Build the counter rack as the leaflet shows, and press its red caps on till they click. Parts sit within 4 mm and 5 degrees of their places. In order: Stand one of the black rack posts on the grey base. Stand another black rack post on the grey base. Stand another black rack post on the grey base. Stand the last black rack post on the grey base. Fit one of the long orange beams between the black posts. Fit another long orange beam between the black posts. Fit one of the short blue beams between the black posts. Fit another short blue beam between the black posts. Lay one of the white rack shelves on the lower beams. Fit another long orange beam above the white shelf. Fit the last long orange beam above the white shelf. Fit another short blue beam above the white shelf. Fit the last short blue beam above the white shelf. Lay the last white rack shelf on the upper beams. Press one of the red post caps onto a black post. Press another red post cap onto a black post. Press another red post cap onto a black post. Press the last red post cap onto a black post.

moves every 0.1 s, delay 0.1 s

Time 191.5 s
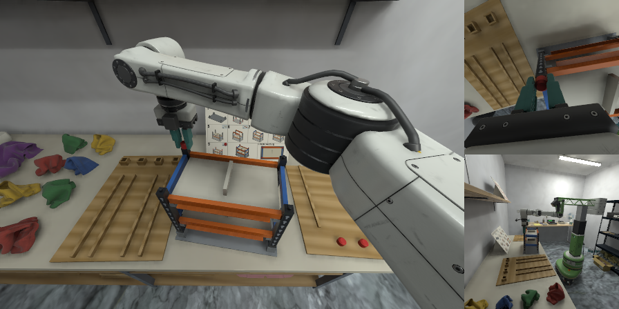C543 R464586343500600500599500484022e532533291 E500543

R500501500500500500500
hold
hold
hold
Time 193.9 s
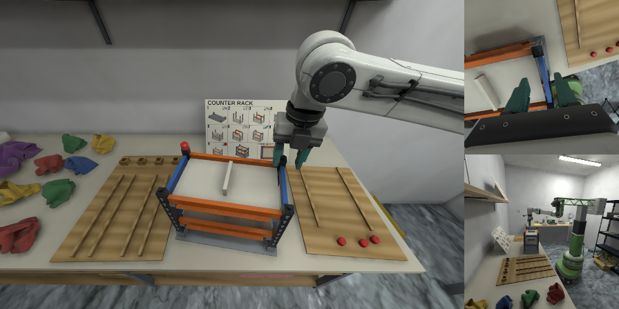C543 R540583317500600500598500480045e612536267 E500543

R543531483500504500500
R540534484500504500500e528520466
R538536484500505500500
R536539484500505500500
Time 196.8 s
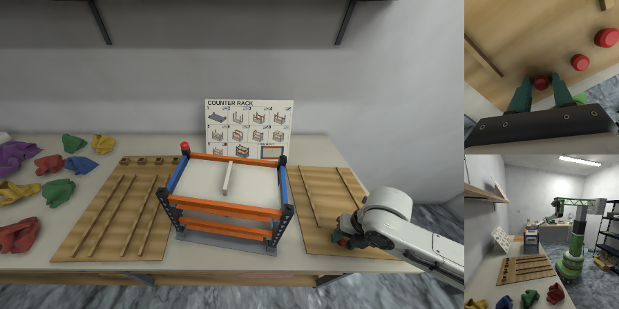C543 R590650295500600500590500457029e631572222 E500543

hold
hold
R500500500
R500498500
R500489500
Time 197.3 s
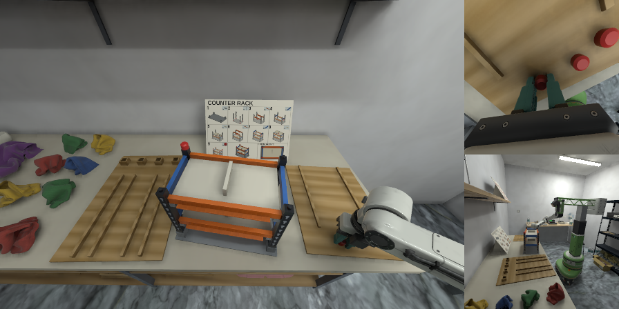C543 R590650295500600500590500457022e631572222 E500543

R499479500
R494474501500498500500
R486472502500496500500
R477466503499496500500
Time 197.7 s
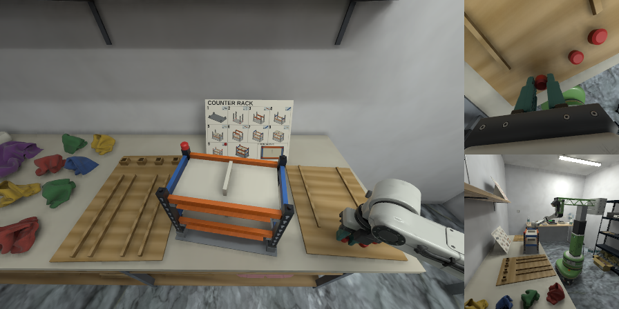C543 R588640296501600501591500459022e633567223 E500543

R470460504499497500500
R467457505
R466457505500499501500
R465458505500499501500
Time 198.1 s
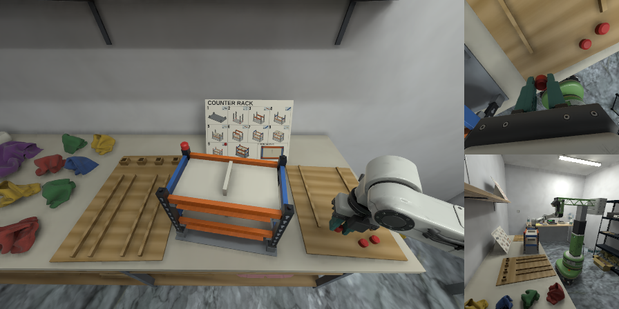C543 R573620298500600500593500462022e632560233 E500543

R465458505500499500500
R465458505e488476533
R465458505e486475533
R463459505e485476532
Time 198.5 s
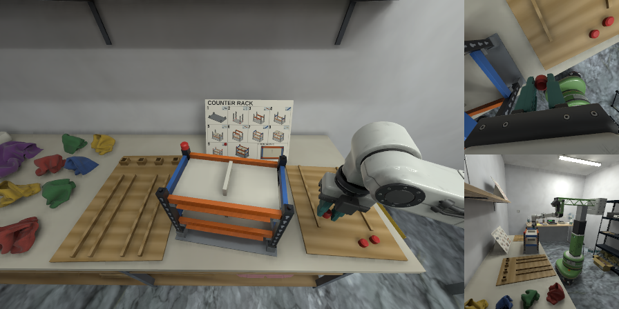C543 R559604300501600501593500463022e627551247 E500543

R462461505e481476533
R460463504
R458465504500499500500
R456468503
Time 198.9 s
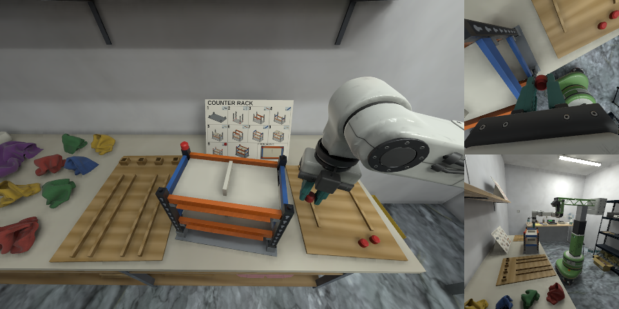C543 R543588302501600501593500463022e617541261 E500543

R454471503500499501500
R452474502500499501500e464480531
R450478501500498500500e460478530
R448483500500498500500e456483529
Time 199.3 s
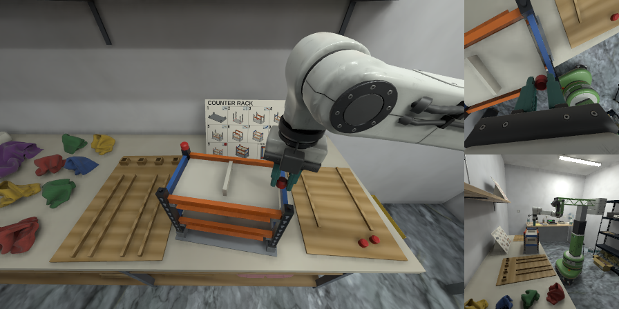C543 R519576303501600500594500465022e602532275 E500543

R447488499500498501500e455488526
R446493499500498501500
R445498498500498500500
R445500498500497500500
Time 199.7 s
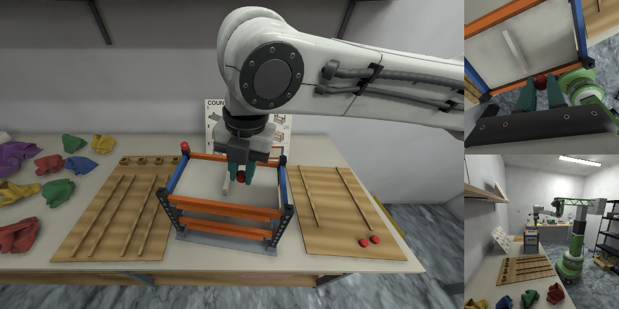C543 R499574303500600500595500468022e582528285 E500543

R446501497500497501500e451497515
R446502498500497501500e450498512
R446502499500496501500e450498509
R447504499500495500500
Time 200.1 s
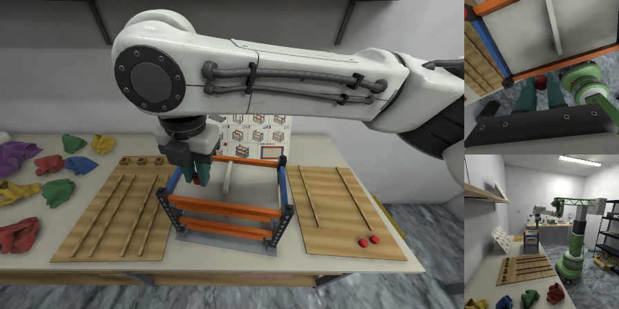C543 R476575302500600499596500473022e561527291 E500543

R450504501501494500500
R460507503501493501500
R472511505500492501500
R486516504
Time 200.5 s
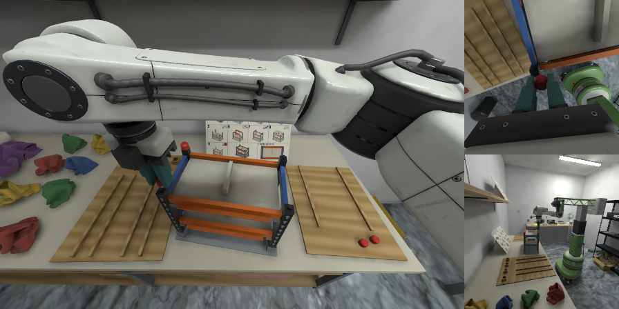C543 R459578303500600500598500482022e543530292 E500543

R495518501e498507500
R500512500e502503500
Re502500500
hold
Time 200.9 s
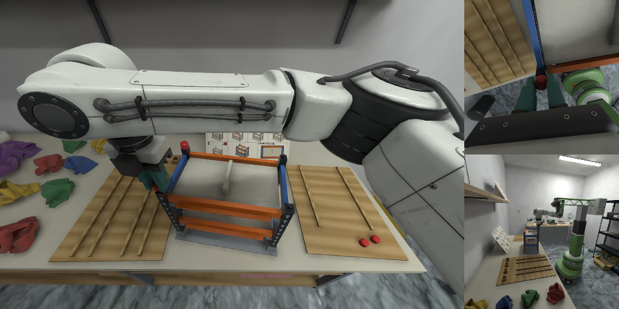C543 R457582304500600500599500484022e543531292 E500543

hold
R500501499
R500502499501500499500
R500504499
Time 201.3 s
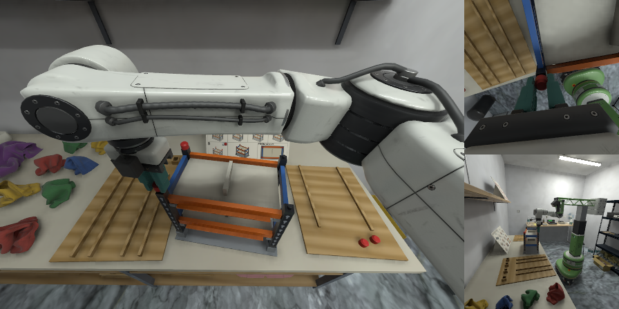C543 R457583304500600500599500484022e542531292 E500543

R500505499
R500507500
R500507500
R500507500
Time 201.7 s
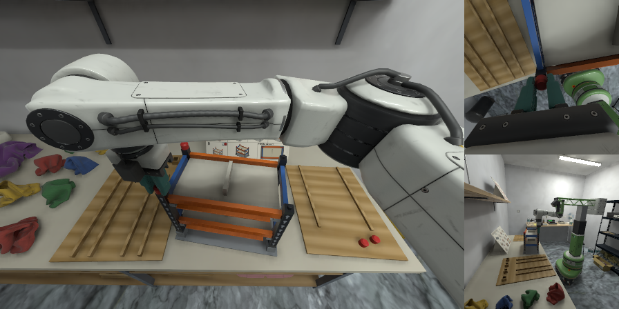C543 R457586304501600501599500484022e542533292 E500543

R501510499
R501512499
R501513500
R500514500
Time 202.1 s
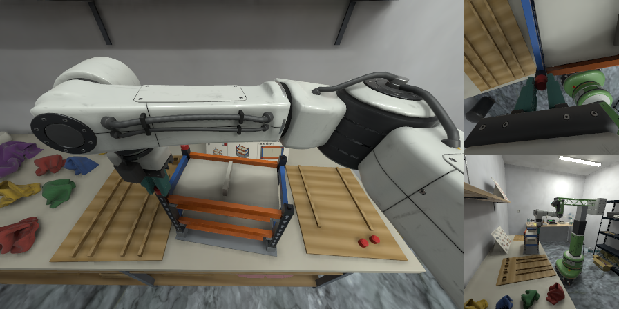C543 R457586304500600501599500484022e542534293 E500543

R501513499
R501509499
R501503499
R501498499
R500494499
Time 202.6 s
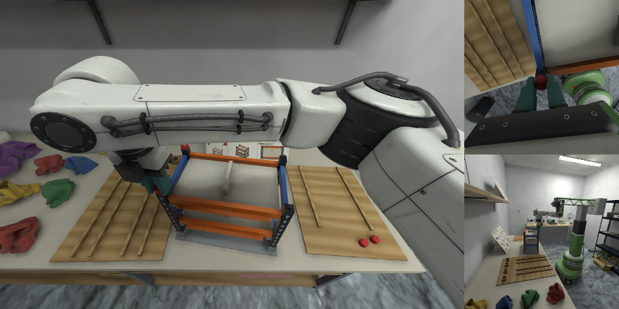C543 R457586304500600501599500484022e542533292 E500543

R500493499
hold
hold
hold
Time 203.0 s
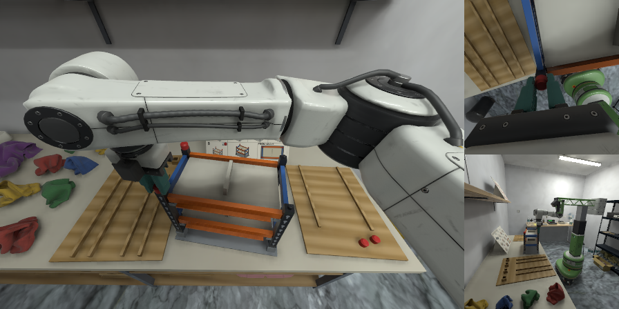C543 R457585303500600501599500484022e542533292 E500543

R500501500
R500505500499500500515
hold
hold
hold
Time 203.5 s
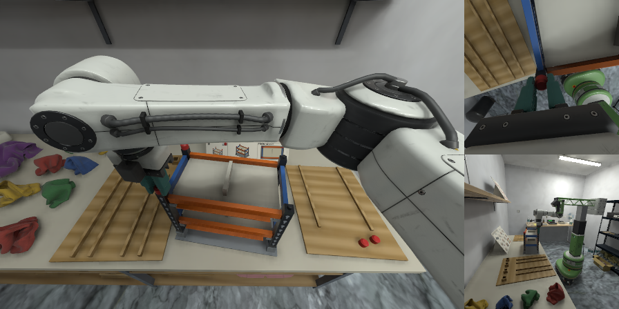C543 R457586304500600500599500484022e542534292 E500543

hold
hold
R501498500
R501488500
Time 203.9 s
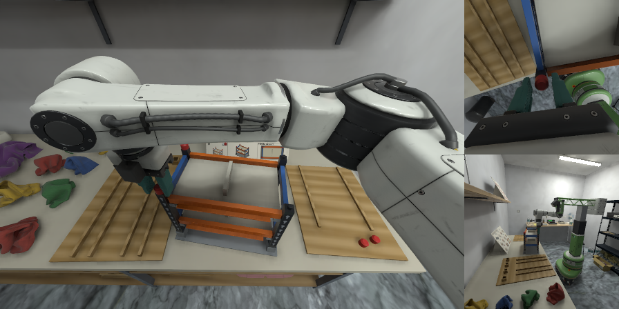C543 R457586303500600500599500484037e542534292 E500543

R502477499500500500508e502484499
R509474498
R520478498
R535486497500502500500
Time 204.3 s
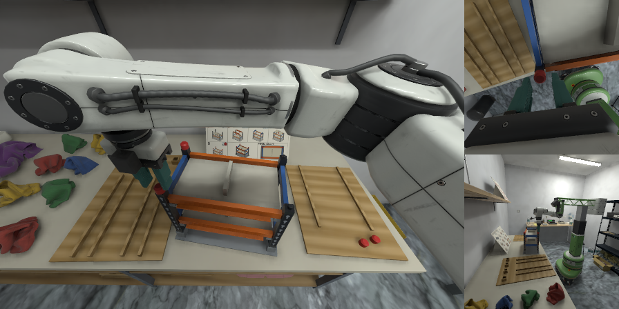C543 R460577303500600500599500484037e546528292 E500543

R546491496500505500500
R552494496500508500500e552495495
R554494497500511500500
R556494498500513500500
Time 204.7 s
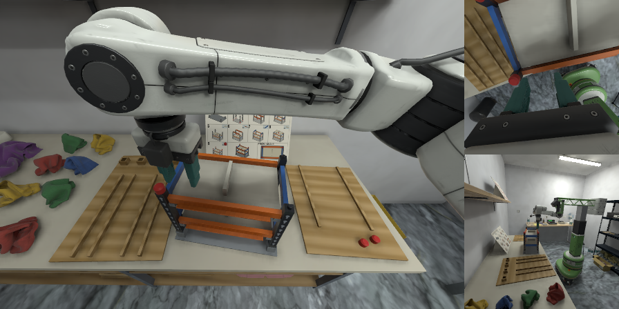C543 R479574302500600501597500475045e567527290 E500543

R556496499499514500500
R555497499499514500500e551499482
R555500498499514499500e550500479
R555505498500513499500e549504476
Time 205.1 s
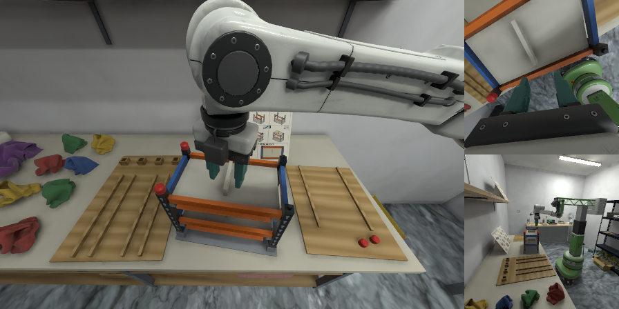C543 R503572301500600500590501456045e589527282 E500543

R555511498500513500500e547508473
R553516498500512500500e544510471
R552520498499512500500
R550523498499511500500
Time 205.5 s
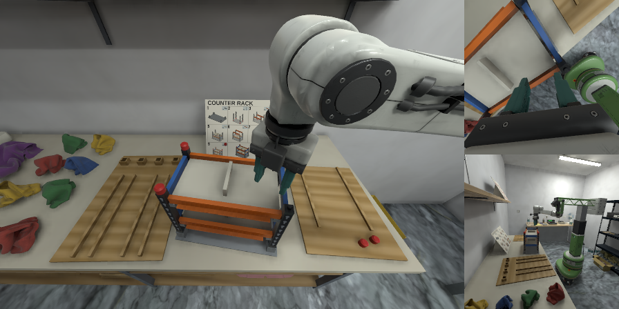C543 R526577300500600500580501440045e609532270 E500543

R549525497500511499500
R547528497500510499500
R547530497500510500500e531519462
R546531497500509500500
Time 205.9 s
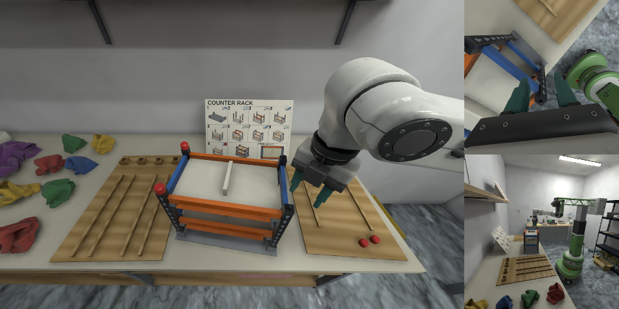C543 R547589299500600500569500428045e623541254 E500543

R545532497500509499500
R543534497500509500500
R543534497500509500500
R543535497500508500500
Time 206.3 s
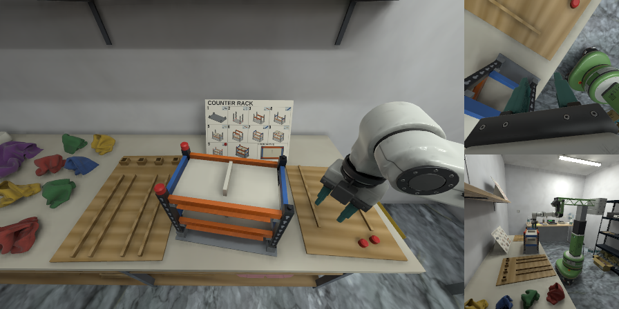C543 R566603297499600500559500419045e631551239 E500543

R543535497501508499500e511517466
R543535497501509499500e509515468
R542535497500509500500
R542536497500508500500
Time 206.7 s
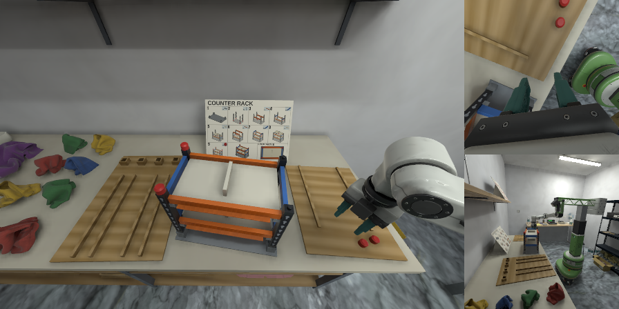C543 R584618296500600500548500412045e635558225 E500543

R542536497500508500500
R540536497500508500500
R538534497500507499500
R529528498501506499500
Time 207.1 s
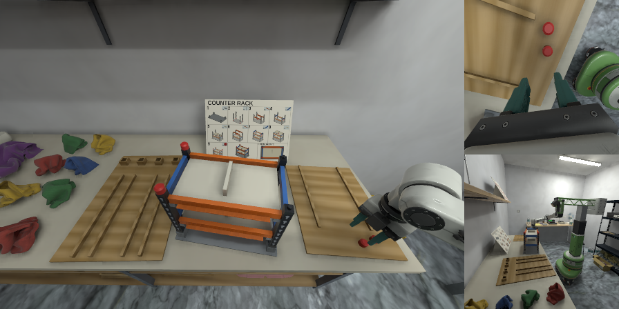C543 R601634295499600499538500407045e635565215 E500543

R519520499501504500500
R509511499
hold
hold
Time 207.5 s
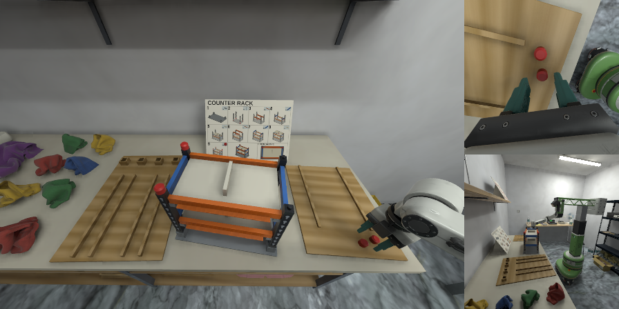C543 R609642294499600500533501406045e635568213 E500543

R500499500
R500501500
R499510500500500499500
R497519500
R498520500
